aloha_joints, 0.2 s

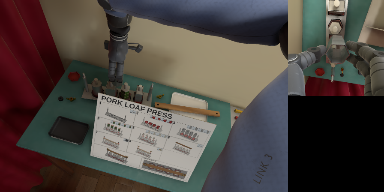R joints 121 24 -118 102 -70 25 -19, 767 -80 1027, 0 0 -100, -100 -7 0, 42, tips 0 -33 176, 15 30 178, -15 33 178. Torso joints 628. Base. Camera 284 -190 1608, 56 -2 -83, 16 -98 13
[2.118, 0.415, -2.053, 1.776, -1.228, 0.428, -0.323, 0.27, 0.000, -0.033, 0.176, 0.015, 0.030, 0.178, -0.015, 0.033, 0.178, 0.628, 0.000, 0.000, 0.000]

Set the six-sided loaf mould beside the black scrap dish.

[2.105, 0.364, -2.012, 1.804, -1.222, 0.423, -0.234, 0.18, 0.000, -0.021, 0.173, 0.015, 0.023, 0.175, -0.015, 0.023, 0.176, 0.628, 0.000, 0.000, 0.000]
